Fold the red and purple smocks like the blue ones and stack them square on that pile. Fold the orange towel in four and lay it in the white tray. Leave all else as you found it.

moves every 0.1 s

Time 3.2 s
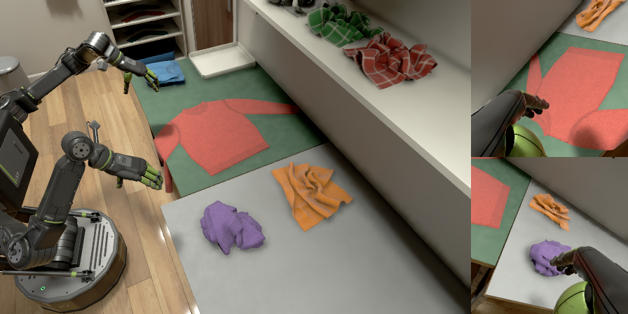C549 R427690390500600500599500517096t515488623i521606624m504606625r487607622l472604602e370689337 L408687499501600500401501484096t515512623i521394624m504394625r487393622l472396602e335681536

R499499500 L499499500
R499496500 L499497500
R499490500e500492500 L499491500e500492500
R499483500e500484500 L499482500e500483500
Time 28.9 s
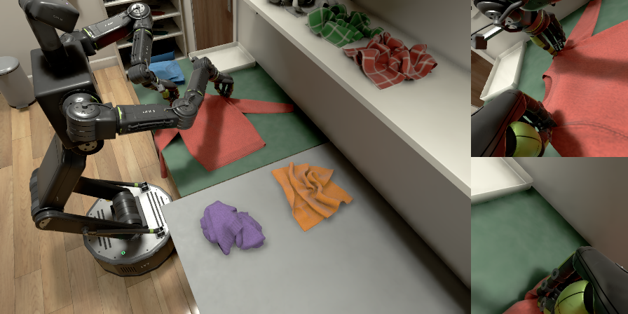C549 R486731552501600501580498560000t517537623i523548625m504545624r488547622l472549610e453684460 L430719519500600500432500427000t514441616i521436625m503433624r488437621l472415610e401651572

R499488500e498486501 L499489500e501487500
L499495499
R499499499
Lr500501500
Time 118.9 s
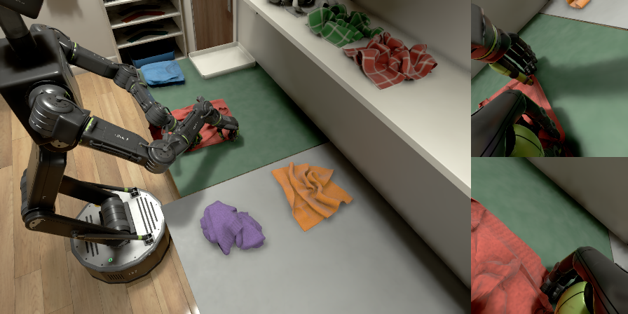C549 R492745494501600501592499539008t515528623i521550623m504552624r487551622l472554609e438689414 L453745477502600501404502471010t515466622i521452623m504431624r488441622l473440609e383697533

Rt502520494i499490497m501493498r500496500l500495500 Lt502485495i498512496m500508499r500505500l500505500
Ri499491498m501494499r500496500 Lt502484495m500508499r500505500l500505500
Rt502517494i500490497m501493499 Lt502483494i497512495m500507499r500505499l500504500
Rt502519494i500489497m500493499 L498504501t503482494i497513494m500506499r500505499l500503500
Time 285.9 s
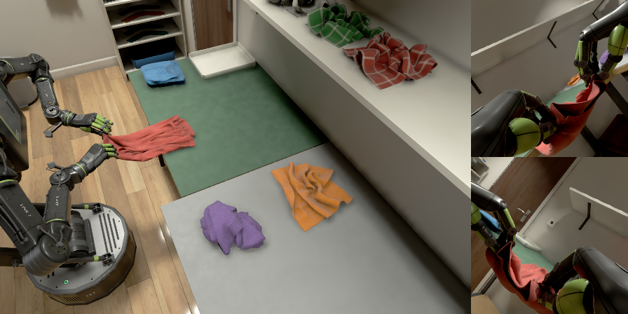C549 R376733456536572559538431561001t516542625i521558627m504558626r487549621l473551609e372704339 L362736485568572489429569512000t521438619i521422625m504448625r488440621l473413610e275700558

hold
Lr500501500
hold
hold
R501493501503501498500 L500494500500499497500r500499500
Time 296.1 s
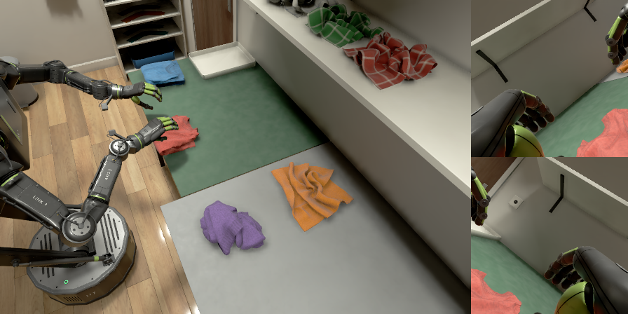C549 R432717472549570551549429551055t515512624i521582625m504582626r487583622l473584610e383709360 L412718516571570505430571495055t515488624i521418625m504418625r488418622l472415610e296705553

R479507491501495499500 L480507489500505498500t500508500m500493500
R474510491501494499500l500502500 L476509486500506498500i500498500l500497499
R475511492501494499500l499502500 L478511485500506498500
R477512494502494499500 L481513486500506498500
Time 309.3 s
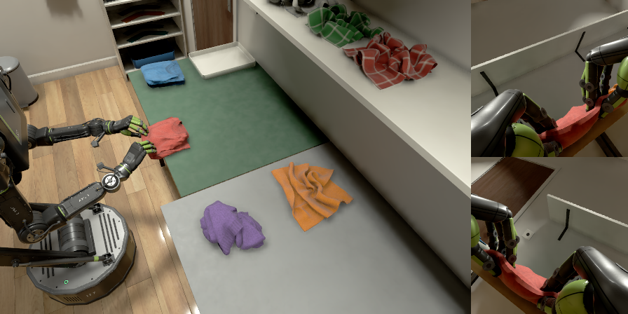C549 R409745476550547572527412539001t515536626i520551626m506553627r487549622l472549609e325743380 L399745497588547493453588504005t515466625i522445627m504445627r487452622l472451610e273743489

Le498500501
hold
hold
Rt503529488i500484493m499491495r501500500l500501500
Rt502515494i501497499m498501498r500509501l498508501
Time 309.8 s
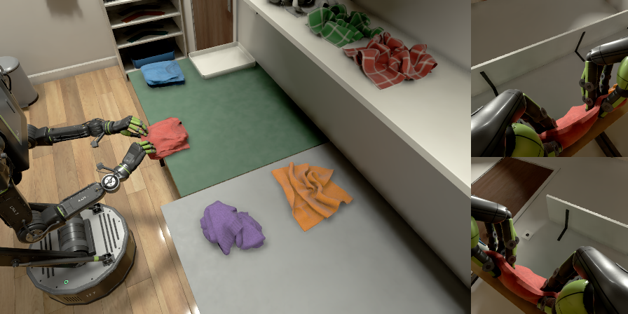C549 R409745475550547573527412538001t514536625i519551626m505553627r487549622l472549609e324743381 L399745497588547493453588504005t515466625i522445627m504445627r487452622l472451610e273743489

Rt501494498i503514500m499516500r499522502l498519501
Rt501483499i502520500m500519499r500522500l500524500
Rt500479500i501522499m501518499r501514499l501516499
Rt500486500i500513499m500509499r501508498l501508499
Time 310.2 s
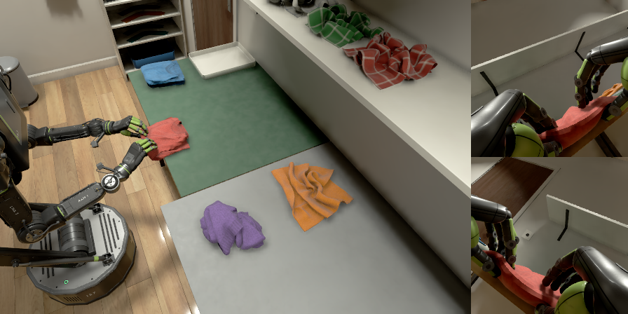C549 R409745475550547573527412538032t515523624i520570626m504571625r487571623l471572610e324743380 L399745497588547493453588504005t515466625i522445627m504445627r487452622l472451610e273743489

Rt500496500l501505499
Ri501500500
Ri500499500
hold
hold
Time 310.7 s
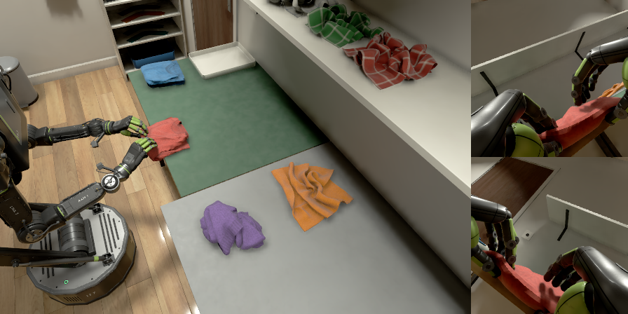C549 R409745475550547573527412538040t515519624i521574625m504575625r488575621l472577609e324743380 L399745497588547493453588504005t515466625i522445627m504445627r487452622l472451610e273743489

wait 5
R501499501
R503499502e500500506
R506499504e503500507
R508498506
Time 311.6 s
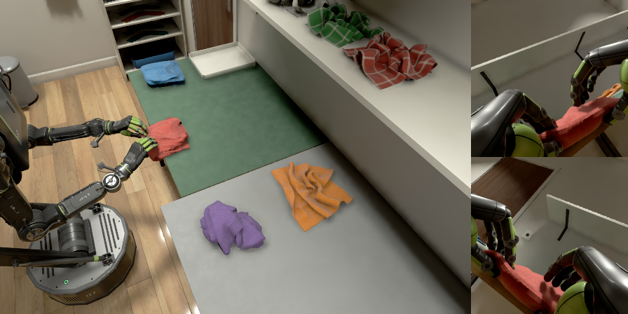C549 R410745476550547573527412538040t515519624i521574625m504575625r488575621l472577609e325743382 L399745497588547493453588504005t515466625i522445627m504445627r487452622l472451610e273743489

R510498506
R510498506
R508498505
R505499504
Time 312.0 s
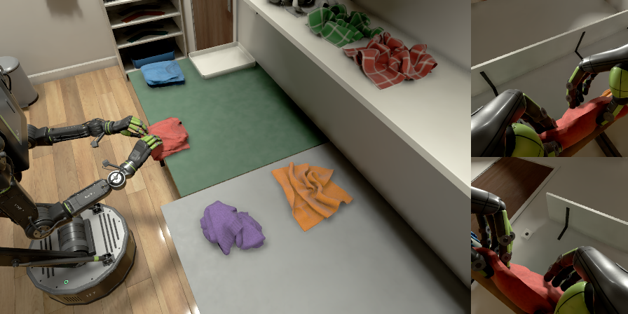C549 R414744479550547573527412538040t515519624i521574625m504575625r488575621l472577609e329743384 L399745497588547492453588504005t515466625i522445627m504445627r487452622l472451610e273743489

R503499502
R501499501
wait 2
Rt500501500
Rt500505500i500496500m500495500r500495500l500494500
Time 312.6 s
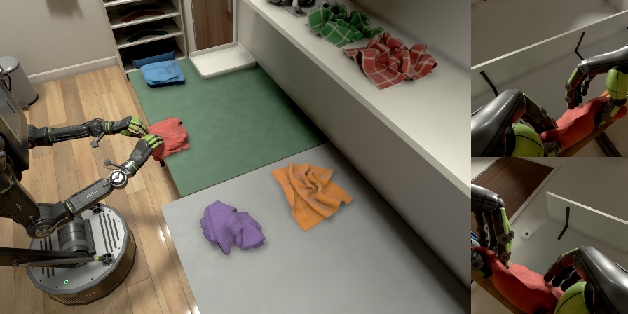C549 R415744480550547573527412538040t515519624i521574625m504574625r488575621l472577609e330743385 L399745497588547493453588504005t515466625i522445627m504445627r487452622l472451610e273743489

hold
Rt500505500i500496500m500495500r500495500l500494500
Rt500504500i500496500m500495500r500495500l501494500
Rt499504500i500496500m500495500r500495500
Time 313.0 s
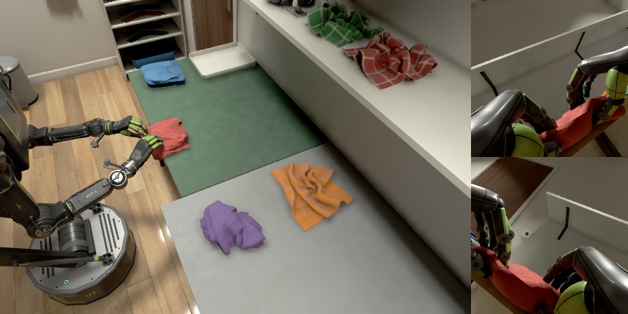C549 R415744480550547573527412538029t516524625i521569625m504568625r488568621l472568609e330743385 L399745497588547493453588504005t515466625i522445627m504445627r487452622l472451610e273743489

Rt499504500i500496500m500495500r500495500l500495500
Rt499505500i500496500m500495500r500495500l500496500
Rt500505500i500495500m500495500r500495500l500496500
Rt500506500i500495500m500495500r500495500l500495500
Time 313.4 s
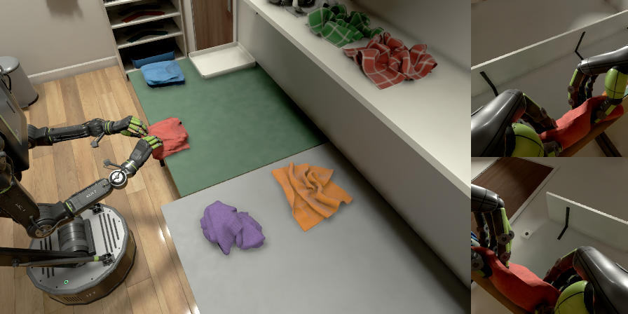C549 R415744480550547573527412538020t515528625i521564625m504562626r488562622l473563609e330743385 L399745497588547493453588504005t515466625i522445627m504445627r487452622l472451610e273743489

Rt500506500i500495500m500494500r500495500l500496500
Rt499507500i500495500m500494500r500495500l500495500
Rt499507499i500494499m500494499r500495500l500495500
Rt499508499i500494500m500493499r500495500l500495500
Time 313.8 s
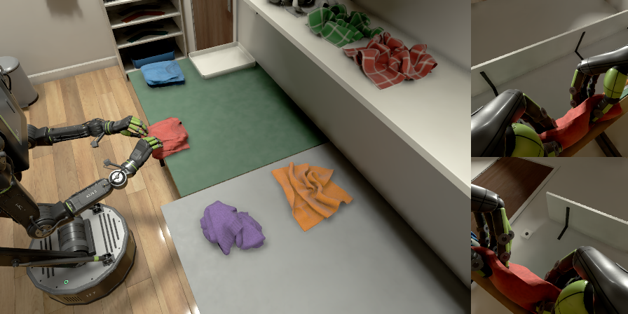C549 R415744480550547573527412538011t515532625i521559626m504557626r488556622l472557609e330743385 L399745497588547493453588504005t515466625i522445627m504445627r487452622l472451610e273743489

Rt500504499i500494500m500493499r500495500l500495500
Ri500493499m500493499r500494500l500495500
Ri500491499m501492499r500494500l500495500
Ri500491499r500495499l500496500
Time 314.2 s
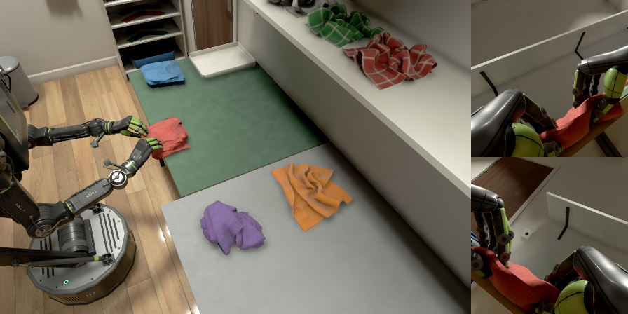C549 R415744480550547573527412538009t516530626i521555627m504552627r487550622l472551609e330743385 L399745497588547493453588504005t515466625i522445627m504445627r487452622l472451610e273743489

Ri500491498
Rt500516496i499492497m500495497
Rt501526492i498488495m500492496
Rt502535487i498483493m501490494
hold
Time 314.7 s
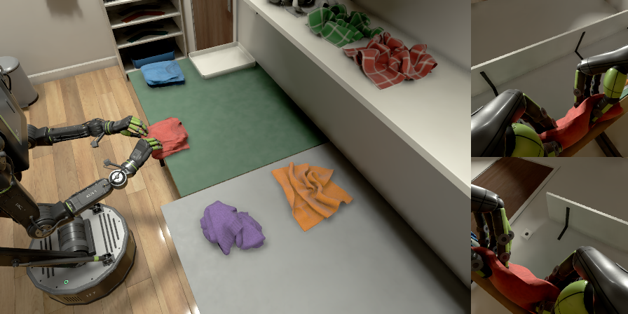C549 R415744480550547573527412538006t516532626i522554627m504551627r487548622l472549609e330743385 L399745497588547493453588504005t515466625i522445627m504445627r487452622l472451610e273743489

hold
hold
Rt501533487m500488494
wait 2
Lt503474489i497516493m500509495r501502499l500498500
Lt501489496i498502498m500498498r500491500l498491501
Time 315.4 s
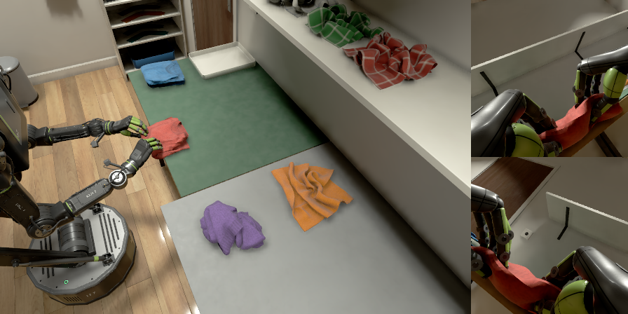C549 R415744480550547573527412538005t517532626i526552626m506552627r487548622l472549609e330743385 L399745497588547493453588504006t515465625i521445627m503445627r487451622l472450609e273743489

Lt500509499i499484500m500485498r500480501l498479501
Lt500517500i500482500m501480499r499471501l501473500
Lt500520500i500481498m501483499r501480499l502480499
Lt500513500i500490498m500491500l502491499
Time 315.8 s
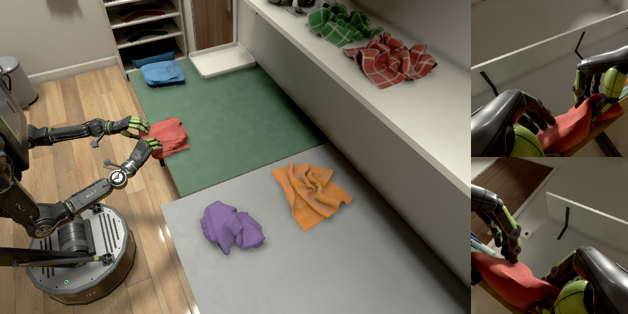C549 R415744480550547573527412538005t517532626i526552626m506552627r487548622l472549609e330743385 L399745497588547493453588504042t515482624i521425626m504424625r487424622l472423610e273743489

Lt500504500i500496499m500498500l501497499
hold
Lt500498500i500501500
Li500501500
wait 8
L501499501
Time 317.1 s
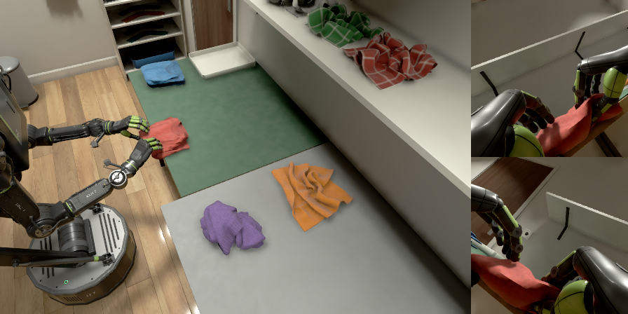C549 R415744480550547573527412538005t517532626i526552626m506552627r487548622l472549609e330743385 L399745497588547492453588504044t515483624i521424625m504424625r488423621l473421609e273743489

L503499502
L507499503
L510498504
L511498504
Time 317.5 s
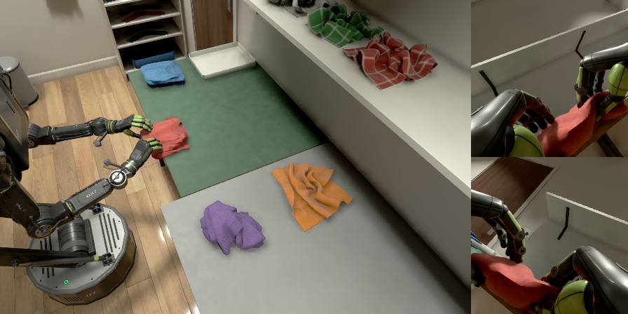C549 R415744480550547573527412538005t517532626i526552626m506552627r487548622l472549609e330743385 L402745498588547492453588504044t515483624i521424625m504424625r488423621l473421609e275743491

L510498504
L508498503
L506498502
L504499501
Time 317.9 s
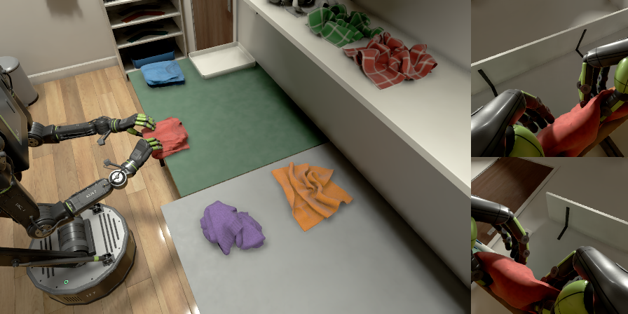C549 R415744480550547573527412538005t517532626i526552626m506552627r487548622l472549609e330743385 L406744499588547492453588504044t515483624i521424625m504424625r488423621l473421609e279743492

hold
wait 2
Lt500495500i500504500m500505500r500505500l500505500
hold
Li500504500m500505500l500505500
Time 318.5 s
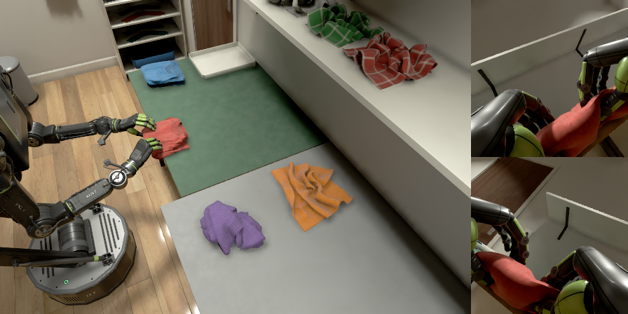C549 R415744480550547573527412538005t517532626i526552626m506552627r487548622l472549609e330743385 L406744499588547492453588504038t515480624i521427625m504427625r488426621l473425609e279743492

Lt500496500i500504500m500505500r499505500l500505500
Lt500496500i500504500m500505500l500505500
Lt500496500i500504500m500505500r500505500l500505500
Lt500495500i500504500m500506500r500505500l500505500
